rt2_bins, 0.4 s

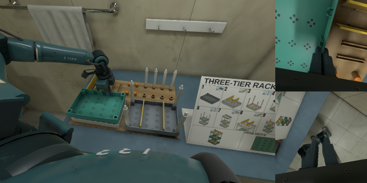R 331 -280 253, 1 1 -100, -43 -90 -1, 14. L 409 386 71, 0 0 -100, 94 34 0, 3. Base. Head 29 47. Camera 99 38 553, 60 33 -73, 48 -88 0

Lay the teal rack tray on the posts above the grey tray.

0 128 128 128 128 128 128 223 126 127 184 128 128 128 255 128 128 128 128 128
